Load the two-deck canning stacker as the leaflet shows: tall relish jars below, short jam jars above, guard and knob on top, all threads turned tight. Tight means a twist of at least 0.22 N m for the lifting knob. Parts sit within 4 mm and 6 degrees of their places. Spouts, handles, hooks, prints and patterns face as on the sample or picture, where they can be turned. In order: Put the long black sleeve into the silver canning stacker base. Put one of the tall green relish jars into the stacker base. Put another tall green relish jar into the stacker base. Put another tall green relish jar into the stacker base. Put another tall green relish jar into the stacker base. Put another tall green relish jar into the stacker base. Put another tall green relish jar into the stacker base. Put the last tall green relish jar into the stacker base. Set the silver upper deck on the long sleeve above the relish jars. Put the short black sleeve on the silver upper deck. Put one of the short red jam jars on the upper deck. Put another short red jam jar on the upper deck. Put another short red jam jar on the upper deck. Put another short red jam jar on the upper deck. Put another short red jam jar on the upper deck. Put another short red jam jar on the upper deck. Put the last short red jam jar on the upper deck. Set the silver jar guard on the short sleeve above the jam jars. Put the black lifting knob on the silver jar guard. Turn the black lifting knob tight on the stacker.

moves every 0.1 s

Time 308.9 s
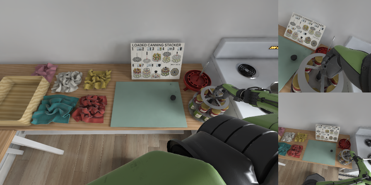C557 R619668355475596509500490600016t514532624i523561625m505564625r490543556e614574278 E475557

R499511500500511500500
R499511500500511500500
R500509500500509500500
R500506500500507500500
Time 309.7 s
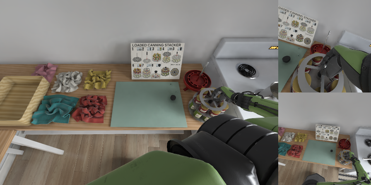C557 R619673355477596514519490598016t514532624i523561625m505564625r490543556e613579275 E475557

hold
hold
R499500500
hold
hold
R500500500
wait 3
R500501500501499499500
R500501500501498499500
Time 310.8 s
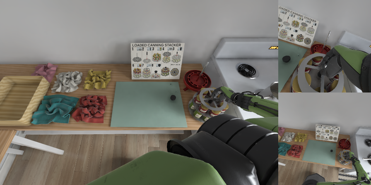C557 R619674355478597514518490598016t515532624i523561625m505564625r490543556e613579275 E475557

R500500500501498499500t503526490
hold
R500500500500499500500
hold
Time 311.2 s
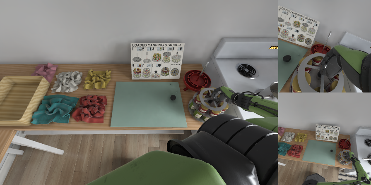C557 R619673355478597514516489598016t515532624i523561625m505564625r490543556e613579275 E475557

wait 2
R500501500t502520493i499490496m500490496
Rt500507498i500497499m500496499
Rt500499500i500501500m500501500
Rt500498500i499502500m500502500
Rt500497500i499503500m500503500
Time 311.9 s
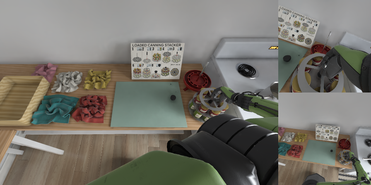C557 R619674355478597514516489598020t515530624i524563625m505566625r490543556e613580274 E475557

Rt500496500i500504500m500504500
Rt500494500i500505500m500505500r500498504
Rt500496500m501502500r500499505
Rm501499500r500499505
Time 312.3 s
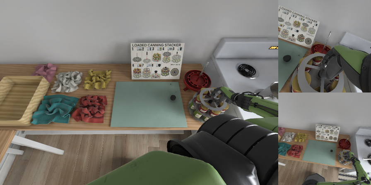C557 R619674355478597514516489598030t514525624i523568625m506571625r490541559e613580274 E475557

Rr500499506
Rt501500500m500499500
hold
hold
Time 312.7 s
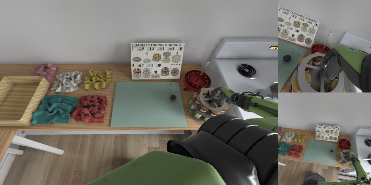C557 R619674355478597514516489598030t515524624i523569625m506569625r490540565e613580274 E475557

R499497501500498500500r500500501
R500494501500495500500
R500489500500490500500
R500486501500487501500t500495500i501505500m500505500
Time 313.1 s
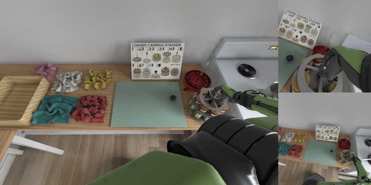C557 R619671355477596512506489599030t515524624i523569625m506569625r490540566e614578276 E475557

R496481506501487502500t500488500i501512500m500512500
R492480511502490504500
R487486517503500506500i500507500
R484495521505510507500
